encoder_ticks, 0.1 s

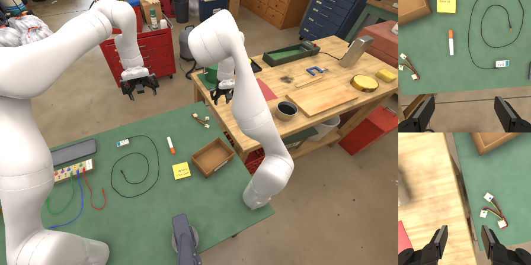R joints 33 38 59 97 -36 65 -152, 518 -358 129, 0 0 -100, 14 99 0, 52. L joints 26 40 -18 53 12 88 140, 543 11 252, 0 0 -100, 0 100 0, 85. Camera -90 -24 777, 56 -19 -80, -33 -95 0
2424,2485,2722,3157,1641,2793,322,52,2340,2506,1843,2647,2179,3055,3642,85

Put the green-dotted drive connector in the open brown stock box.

2437,2552,2702,3125,1586,2782,242,43,2340,2507,1843,2647,2179,3054,3642,85
